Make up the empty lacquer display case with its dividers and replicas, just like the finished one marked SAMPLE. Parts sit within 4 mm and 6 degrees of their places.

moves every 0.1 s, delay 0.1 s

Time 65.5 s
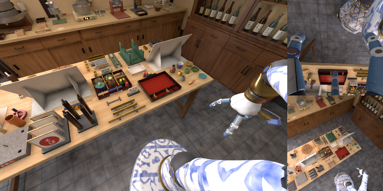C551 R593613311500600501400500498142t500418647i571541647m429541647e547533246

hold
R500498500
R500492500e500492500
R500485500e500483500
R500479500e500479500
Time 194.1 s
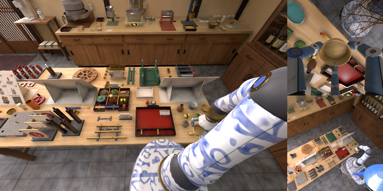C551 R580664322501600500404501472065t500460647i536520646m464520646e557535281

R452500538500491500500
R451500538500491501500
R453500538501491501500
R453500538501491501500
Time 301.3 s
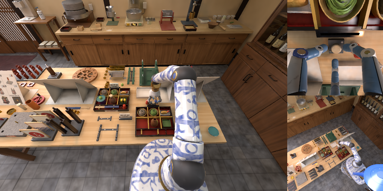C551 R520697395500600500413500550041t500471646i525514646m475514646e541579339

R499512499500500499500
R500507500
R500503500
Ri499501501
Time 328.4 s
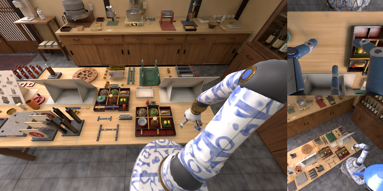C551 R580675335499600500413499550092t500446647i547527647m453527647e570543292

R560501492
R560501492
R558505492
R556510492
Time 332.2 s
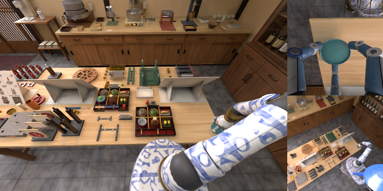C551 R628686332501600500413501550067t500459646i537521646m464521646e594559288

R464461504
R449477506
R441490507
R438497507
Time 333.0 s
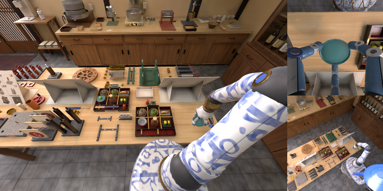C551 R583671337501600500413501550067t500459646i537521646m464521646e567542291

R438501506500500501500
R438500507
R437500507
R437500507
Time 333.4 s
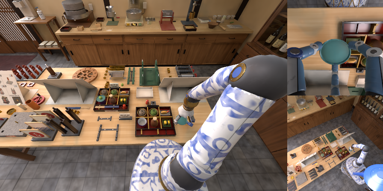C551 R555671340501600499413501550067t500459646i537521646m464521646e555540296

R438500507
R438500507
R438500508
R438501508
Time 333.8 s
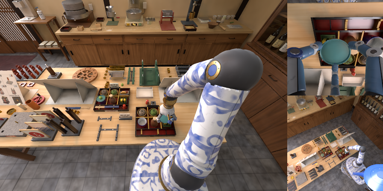C551 R528671342501600499413501550067t500459646i537521646m464521646e543540302

R439504507501500501500e477509519
R444510506e476513521
R456522505
R470531503i487491497
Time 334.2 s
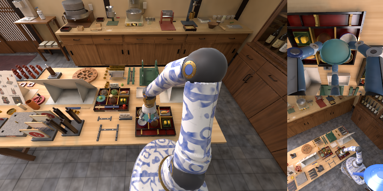C551 R502674345501600499413501550067t500459646i537521646m464521646e532546311

R485529502
R496521501
R500511500
hold
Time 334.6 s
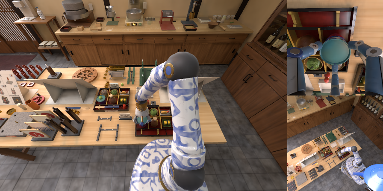C551 R496686346500600499413501550067t500458646i537520646m464520646e526552318

hold
R501499500
hold
hold
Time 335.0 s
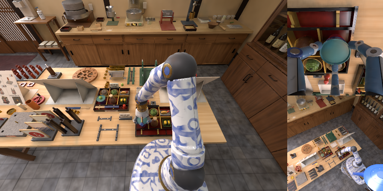C551 R496686346500600500413500550067t500458646i537520646m464520646e526552318

R500504500
R500509499499500501500
R499510500
R500508500
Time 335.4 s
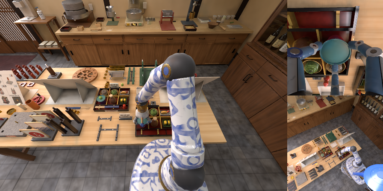C551 R496689345499600499413500550067t500458646i537520646m464520646e526554320

R500504500
hold
hold
R500500499t500508499i490494498m510495498
R500501499t500503500i496498500m503498500
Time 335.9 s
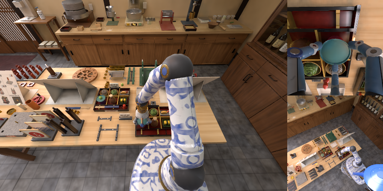C551 R496690345499600499413500550068t500458646i537520646m464521646e525555321

Rt500499500i501500500m499500500
Rt500499500i501500500m499501500
Rt500498500i501501500m499501500
R500499500t500498500i502501500m498501500
R500492500t500494500i505503500m495503500
R500486500t500495500i504503500
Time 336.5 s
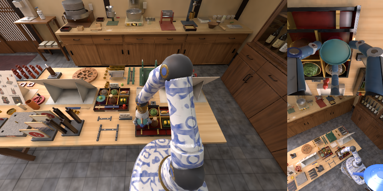C551 R496690345499600499413500550074t500455647i540522647m461522647e526554320

R501483500
R500484500
R500490500
hold
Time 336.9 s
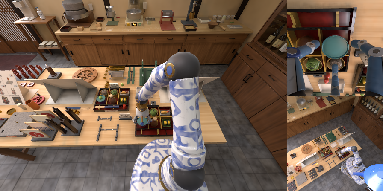C551 R496683345499600499413500550082t500451647i543524647m457524647e528551316

hold
hold
hold
R497497493500497500500t500506500i495497500m505497500
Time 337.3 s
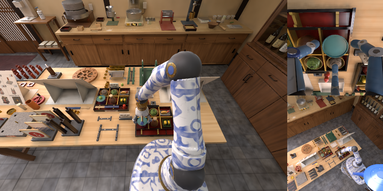C551 R496683345499600499413500550082t500451647i543524647m457524647e528551316

R492494485500494500500t500511500i490495500m510495500
R486489474500491500500t500512500i489494500m511494500
R481486464500488500500t500512500i489494500m510494500
R478483456500486499500m507496500
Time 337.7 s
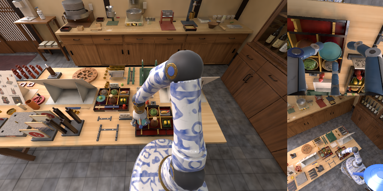C551 R491678334499600499407500538057t500464647i532519647m468518647e525546309

R476481452500484499500t500504499i495497499m505497499
R476482455500485500500t500502500i498499500m501499500
R479485460500487500500m501500500
R485489471499490500500t500504499i494497498m506497498
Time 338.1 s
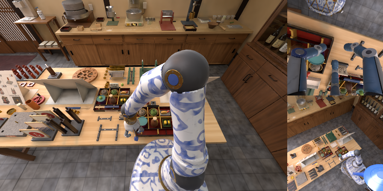C551 R481671315501600501401500516048t500469646i528516647m472516646e521539297

R490493481499493500500t500502500i498499500m501499500
R495496491i498499500m501499500
Rt500505499i494496499m505497499
R500500500t500501500i499499500m500500501
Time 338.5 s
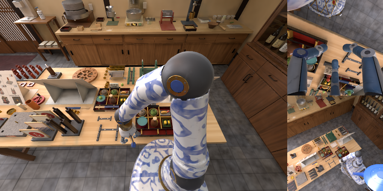C551 R478668309501600500401501510040t500472646i524514646m475514646e521538294

Rt500504499i495497499m505497499
Rt500498501i503502501m498501501
B499497500
Rt500497501 B497493500
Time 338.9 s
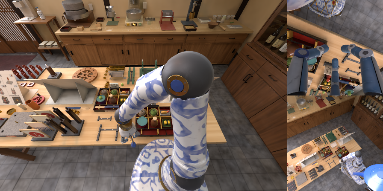C551 R478669309501600500401501510038t500473646i523513646m476514646e522538294

B495488500
B494483499
B492478499
B490473499
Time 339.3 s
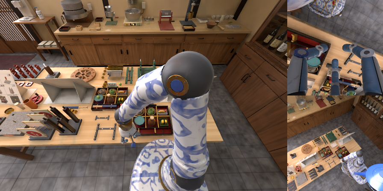C551 R478669309501600500401501510041t500471647i525514646m475514646e521538294

B488469499
B487465499
B486461499
B484458499
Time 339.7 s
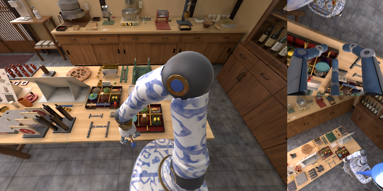C551 R478669309501600500401501510041t500471647i525514646m475514646e521538294

B483456499
B482454499
B482452498
B482450498
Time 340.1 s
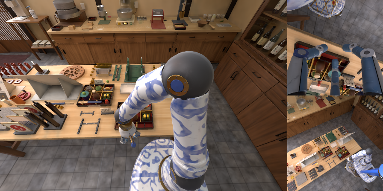C551 R478669309501600500401501510041t500471647i525514646m475514646e521538294

B481449499
B481450499
B481451499
B481451498
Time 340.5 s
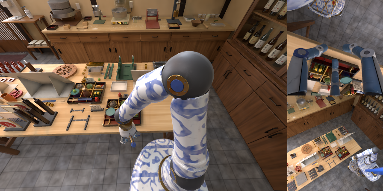C551 R478669309500600500401500510041t500471647i525514646m475514646e521538294

B482452498
B483454499
B484457499
B485460499
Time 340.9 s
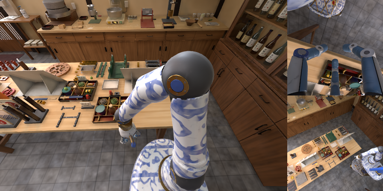C551 R478669309500600500401500510041t500471647i525514646m475514646e521538294

B486463499
B488467499
B489471499
B491476499
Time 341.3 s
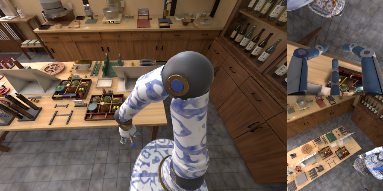C551 R478669309500600500401500510041t500471647i525514646m475514646e521538294

B493480499
B494485500
B496490500
hold
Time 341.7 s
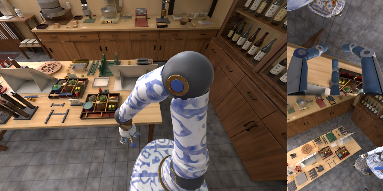C551 R478668310500600500401500510041t500471647i525514646m475514646e521538294

B500498502
B500495507
B500490514
B500485521
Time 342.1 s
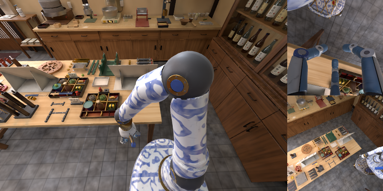C551 R478669309501600500401501510041t500471647i525514646m475514646e521538294

B500481527
B501477533
B501472539
B501467545
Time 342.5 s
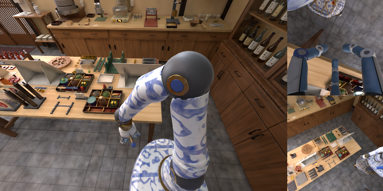C551 R478669309501600500401501510041t500471647i525514646m475514646e521538294

B502463551
B502460555
B502456561
B503453565
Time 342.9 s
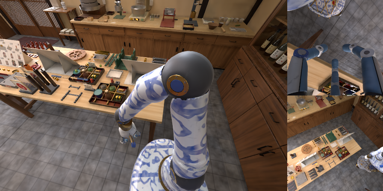C551 R478669309501600500401501510041t500471647i525514646m475514646e521538294

B504450569
B504449572
B503446575
B503444577
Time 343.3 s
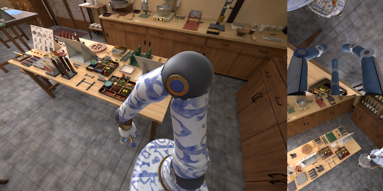C551 R478669309501600500401501510041t500471647i525514646m475514646e521538294

B504442580
B505442581
B505441582
B504440583
